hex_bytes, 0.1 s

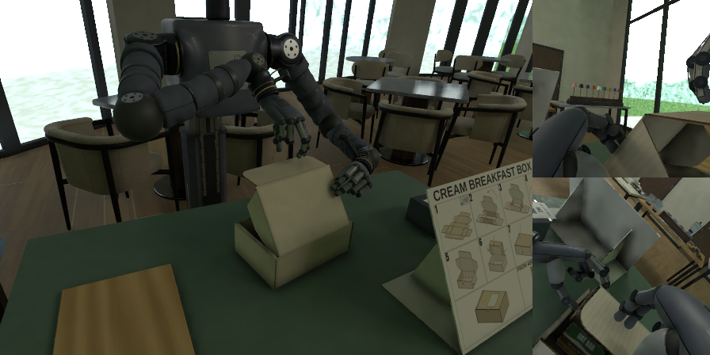R 70 295 769, 8 99 -8, 71 -11 -69, 56, tips 15 11 124, 24 82 125, 6 82 125, -10 41 67, -21 39 60. L 179 386 725, -74 46 -49, -18 58 80, 48, tips 15 -15 124, 24 -78 125, 7 -78 125, -10 -40 66, -22 -39 60. Base. Camera 1311, 1 44 90, 100 -3 0

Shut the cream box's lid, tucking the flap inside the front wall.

7F687E82A7BE8037FF6AA800800800800800800800800800800800800800800800800800800800800800833800800800800800800800800800800800800800800800800800800
